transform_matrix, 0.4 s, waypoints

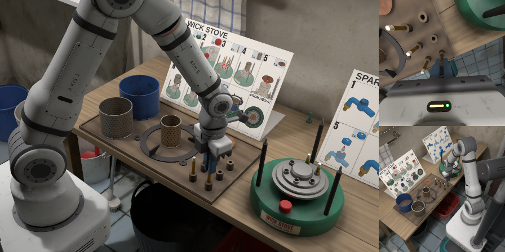R 434 -200 89, 1 0 -100, -31 -95 0, 8. Base. Camera -295 -703 884, 63 50 -60, 64 -76 4
matrix: 0.952 -0.306 0.010 0.434 -0.306 -0.952 0.000 -0.200 0.009 -0.003 -1.000 0.089; gripper: 0.008
base: 0.000 0.000 0.000

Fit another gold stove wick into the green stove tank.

matrix: 0.965 -0.261 0.013 0.448 -0.261 -0.965 -0.001 -0.210 0.012 -0.003 -1.000 0.165; gripper: 0.000
